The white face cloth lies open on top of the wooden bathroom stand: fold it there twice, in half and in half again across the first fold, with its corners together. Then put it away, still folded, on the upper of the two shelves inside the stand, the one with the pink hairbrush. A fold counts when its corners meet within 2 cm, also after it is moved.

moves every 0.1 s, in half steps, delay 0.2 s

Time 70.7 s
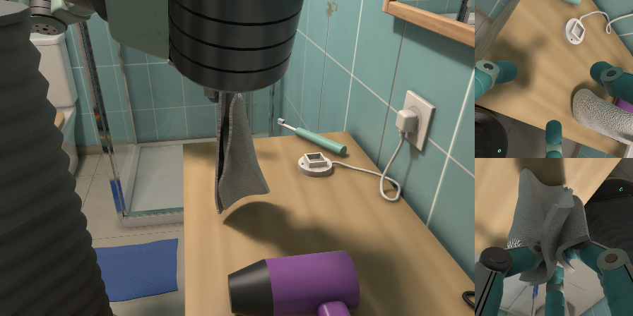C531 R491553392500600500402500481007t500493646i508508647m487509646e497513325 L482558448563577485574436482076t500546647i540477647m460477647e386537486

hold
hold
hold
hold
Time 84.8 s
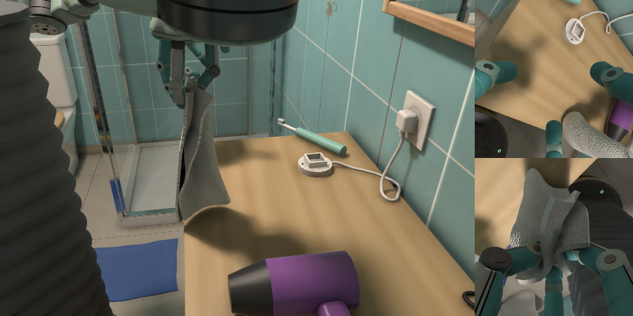C531 R479554388493600499407493464007t500492646i507508646m486508646e496504320 L482558448563577485574436482076t500546647i540477647m460477647e386537486

R525496517497570497500
R528496520496582495500
R533498525496592495500
R535498526496602495500
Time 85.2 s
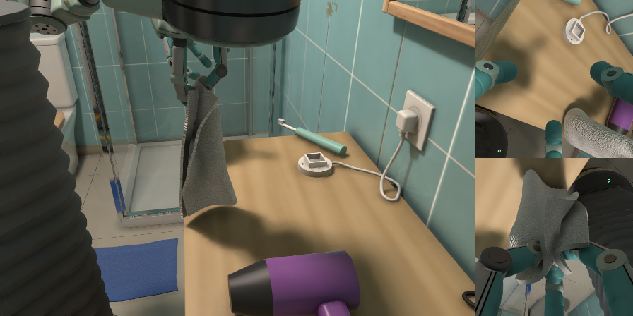C531 R483554391494600499400494498007t500492646i507508646m487509646e497504322 L482558448563577485574436482076t500546647i540477647m460477647e386537486

R539498529496608495500e511514530
R541498528496612495500e510514528
R539498529498614494500
R539498529498612494500
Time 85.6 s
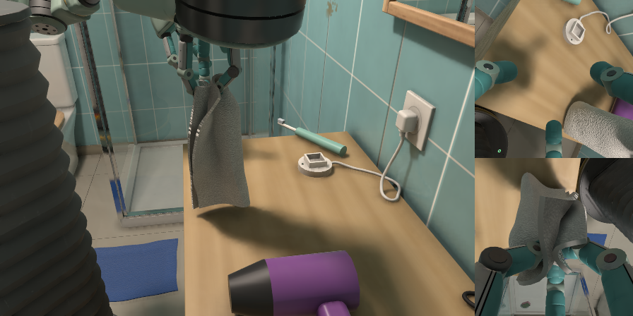C531 R488554394496600499410497544007t500492646i508507646m488510646e499506326 L482558448563577485574436482076t500546647i540477647m460477647e386537486

R536498528500608496500
R535496526500600496500
R532496523500590496500
R526496519500578496500
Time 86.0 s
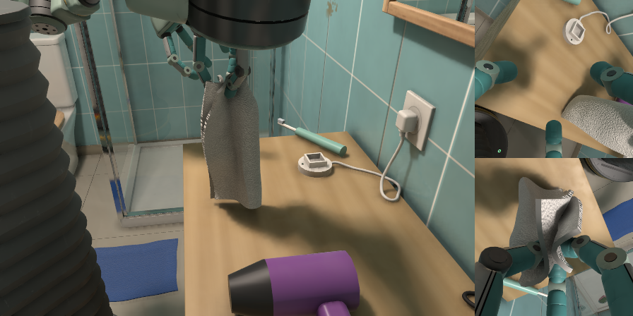C531 R495554399498600500450499586007t500492646i509506646m489511646e500506330 L482558448563577485574436482076t500546647i540477647m460477647e386537486

R520498515501564497500
R516498511501550497500
R509496507500532500500
R503496503500518500500
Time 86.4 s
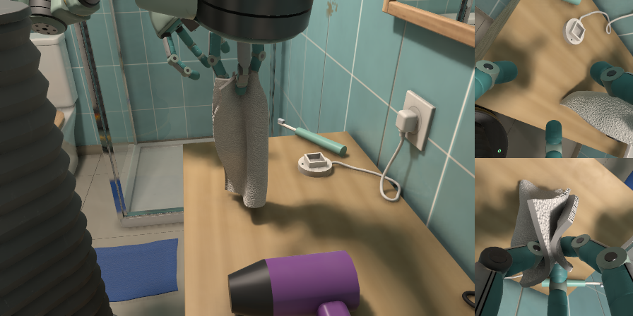C531 R499554402500600500489500599007t500492646i510506647m490511646e501506332 L482558448563577485574436482076t500546647i540477647m460477647e386537486

hold
hold
hold
hold
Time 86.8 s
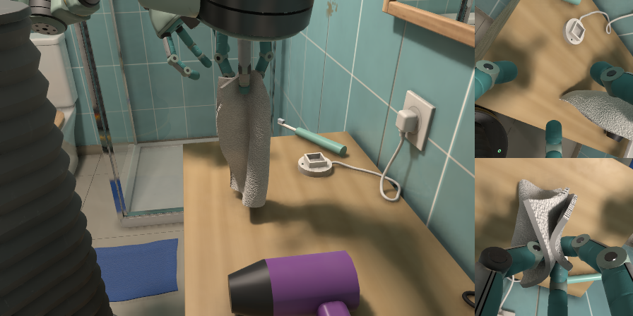C531 R500554403500600500499500600007t500492646i510506647m491511646e501506333 L482558448563577485574436482076t500546647i540477647m460477647e386537486

hold
hold
hold
hold
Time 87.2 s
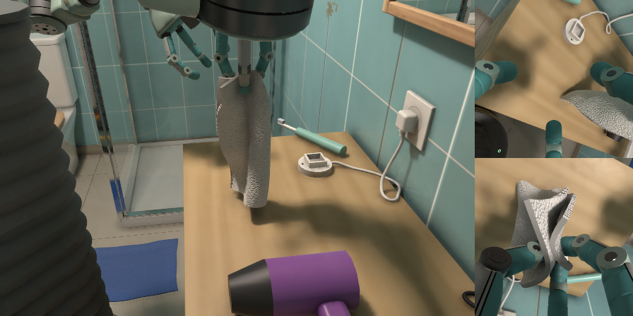C531 R500554403500600500499500600007t500492646i510506647m491511646e501506333 L482558448563577485574436482076t500546647i540477647m460477647e386537486

R495500493
R493506488497502499500
R489512481496504500500
R486516473496506502500
R485520470494508502500
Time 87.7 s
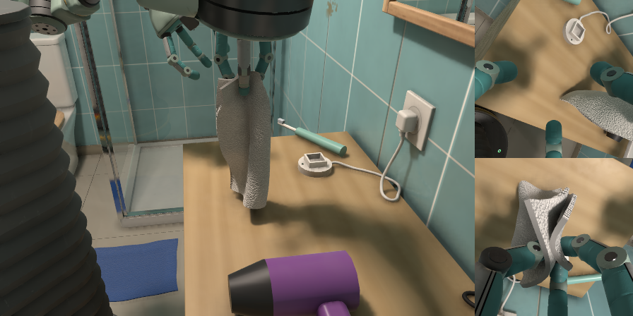C531 R500555401500600499500501600007t500492646i510506647m491511646e501506332 L482558448563577485574436482076t500546647i540477647m460477647e386537486

R485524465494508502500
R484526463493510503500
R483528461493510503500
R483530461492512501500
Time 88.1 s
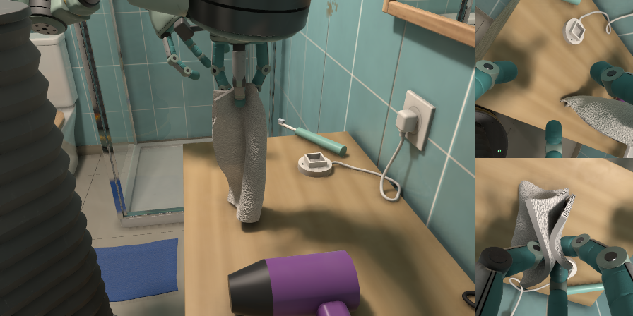C531 R498559396498600496504504600007t500492646i510506647m491511646e500505328 L482558448563577485574436482076t500546647i540477647m460477647e386537486

R483532460490514502500
R482536458486518504500m534474465
R484536457485520505500
R483538455485522505500
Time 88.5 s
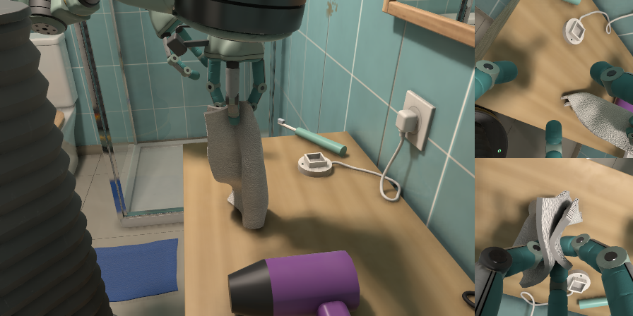C531 R496565390496600492511509599007t500491646i510506647m491511646e498504325 L482558448563577485574436482076t500546647i540477647m460477647e386537486

R484540457482522503500
R484540457482522503500
R484542457479522502500
R482542458477520503500
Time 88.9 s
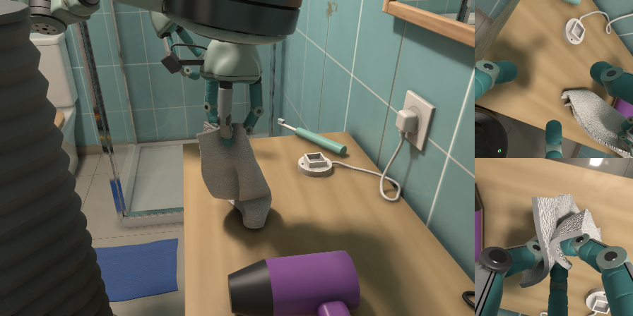C531 R494571383492598483521518596007t500491647i510505647m491511646e497505323 L482558448563577485574436482076t500546647i540477647m460477647e386537486

R483542460477520503500
R484538463479518502500
R486532469484514503500
R490520478487510501500
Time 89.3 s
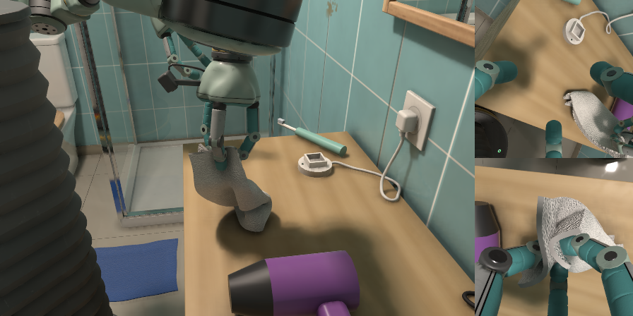C531 R491578377488596473531529590007t500491647i510505647m492511645e497507323 L482558448563577485574436482076t500546647i540477647m460477647e386537486

R493508488t500534474
hold
hold
hold
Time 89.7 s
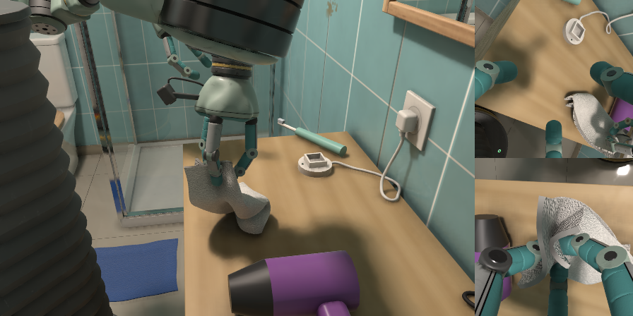C531 R490581374486594468534534587007t500491647i510505647m492511645e497508324 L482558448563577485574436482076t500546647i540477647m460477647e386537486

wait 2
R497482508504492498500 L475500509500498496500
R498464516510484498500 L451502517498496490500e451536517
R499442527515474495500 L421506530497492482500
R497426534520466496500 L399508539494490476500
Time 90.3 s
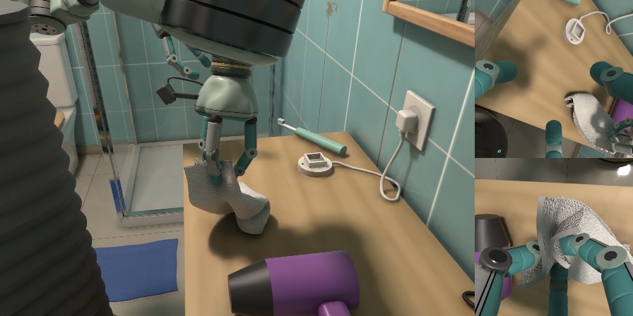C531 R490579375488594469532533589007t500491647i510505647m492511645e497508324 L480558449564576485573435482076t500546647i540477647m460477647e383539487

R495418539522460495500 L386510543495488474500
R497416543523458497500 L379512544494488472500t500504500i503498500m496498500e352570521
R495420548523456497500 L380516541496486471500t500507500i506496500m494496500e343572505
R496428556522456499500 L381522538496486471500e336574488
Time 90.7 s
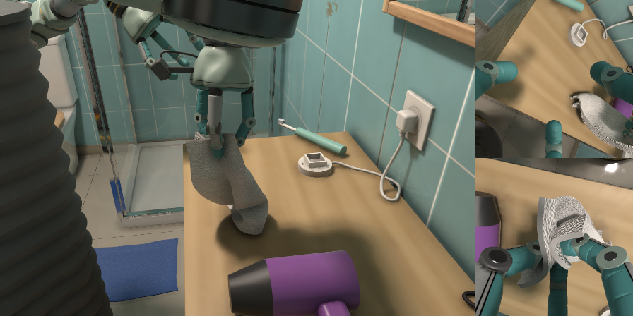C531 R491566382496598480512521597007t500491647i510505647m491511646e498504323 L463560456575565488564424489080t500548647i541477647m459476647e364549492

R492438571522454499500 L385528530497482468500m497498500
R488446584520454500500 L387536525496478465500
R485454596518454501500 L390540522497476464500t500501500
R483460601517454499500 L392542518499474463500
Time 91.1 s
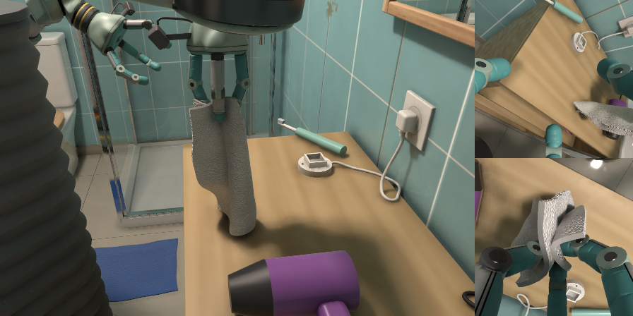C531 R490558391499599489491511599007t500491647i509506647m490510646e500504328 L448563461585553493553415496089t500552647i545474647m455474647e338561488

R483468607515458500500e523536599 L403536514501478467500
R483474612513466501500e520536607 L420530511503480471500
R483482621509476500500 L446520506
R480488629 L468510503
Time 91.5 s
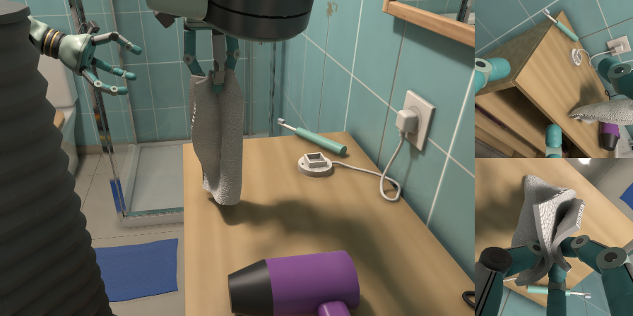C531 R488553407500600497469502595007t500491647i509506647m490510646e503509342 L433569464593537504537407502090t500553647i546474647m455473647e313569476

R480494635
R480496640
R480498640502500499500
R478498636e481514641
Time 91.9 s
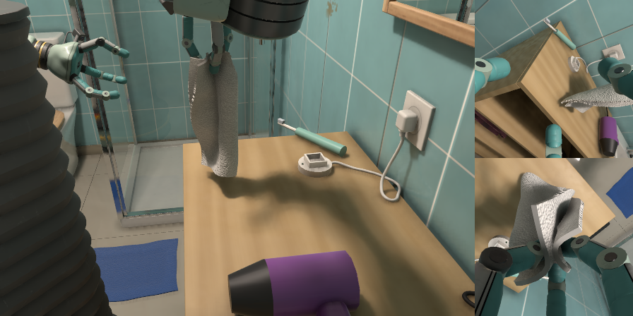C531 R486552428500600499464501593006t500491647i509506647m489510646e505511363 L429571465594533507533406502090t500553647i546474647m455473647e307569472

R477498634e472516636
R478500630e464518633
R480500615
R482502599
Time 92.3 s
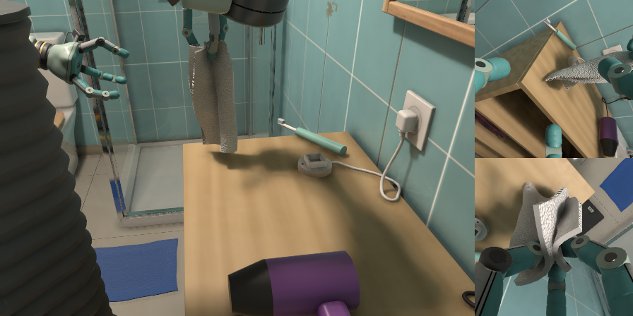C531 R483552449500600499464500593006t500491647i509506647m489510646e502513384 L429571465594533507533406502090t500553647i546474647m455473647e307569472

R486502584
R488500577
R490500568
R492500556
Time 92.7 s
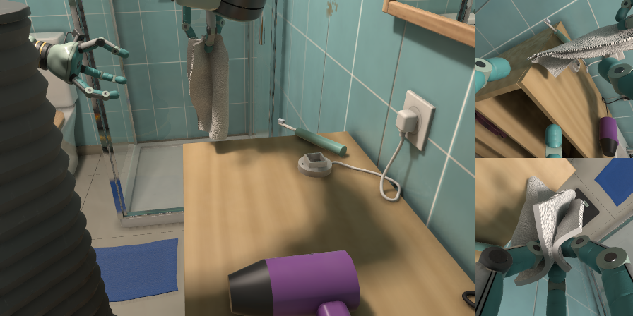C531 R481553464500600499464501593006t500491647i509506647m489510646e497514398 L429571465594533507533406502090t500553647i546474647m455473647e307569472

R492500536 L499498498
hold
hold
hold
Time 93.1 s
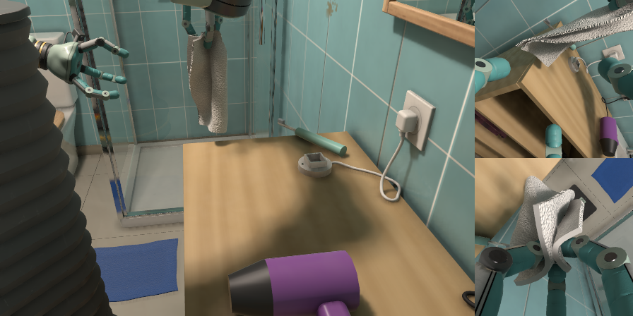C531 R480553471500600500464500593006t500491647i509506647m489510646e494514405 L429571465594533507533405502090t500553647i546474647m455473647e307569472

hold
hold
hold
R501496497
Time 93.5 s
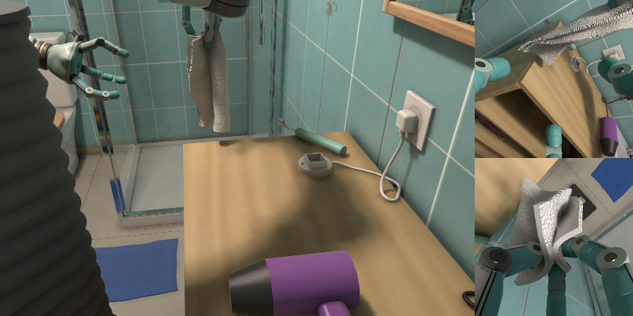C531 R480553471500600500464500593006t500491647i509506647m489510646e493514405 L429571465594533507533405502090t500553647i546474647m455473647e307569472

L501496497
hold
hold
hold
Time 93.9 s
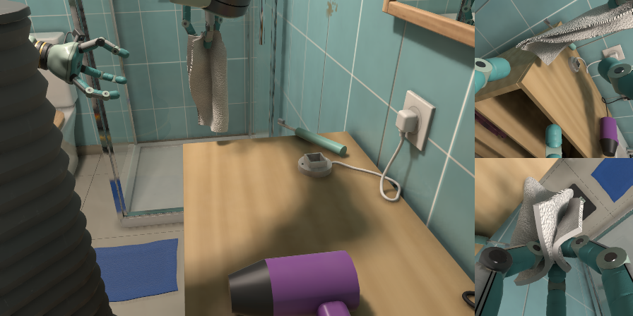C531 R480553471500600500464500593006t500491647i509506647m489510646e493514405 L430571465594533507533405502090t500553647i546474647m455473647e307569472

hold
hold
hold
R501500513500488500500
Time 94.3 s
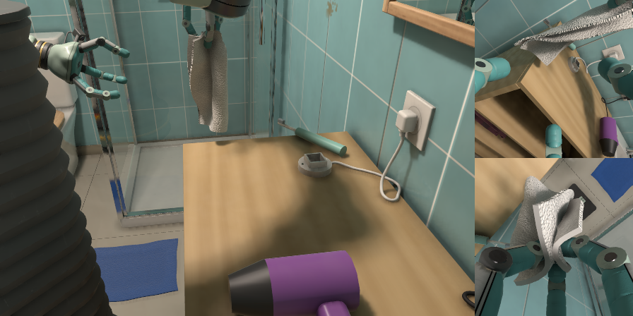C531 R480553471500600500464500593006t500491647i509506647m489510646e494514405 L430570465594533507533405502090t500553647i546474647m455473647e307570472

R506502528500476500500e482502529
R509504551500462500500
R513506564500452500500
R513514566500448500500e455510561
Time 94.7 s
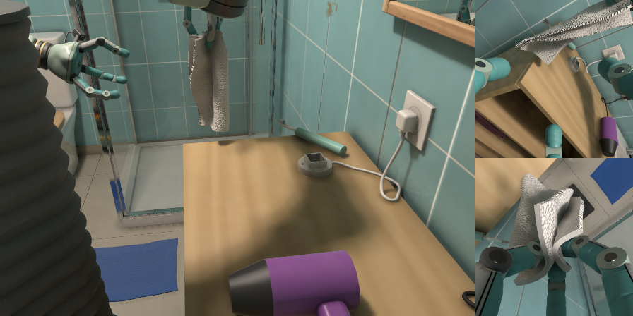C531 R481554475500600500455500590006t500491647i509506647m489510646e492514408 L430570465594533507533405502090t500553647i546474647m455473647e307570472

R512528558500448500500e454518555
R510544537502456499500
R506556519502464499500
R504562505502470499500
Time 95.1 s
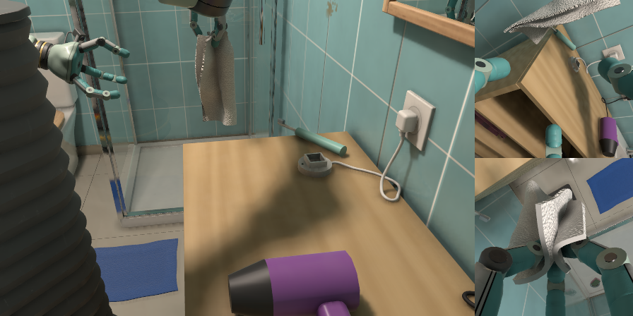C531 R483558485500600499434500575006t500491647i508507646m489509646e485517417 L430570465594533507533405502090t500553647i546474647m455473647e307570472

R506562493502474499500
R507552471502486499500
R508538448502498499500
R511522430499508498500
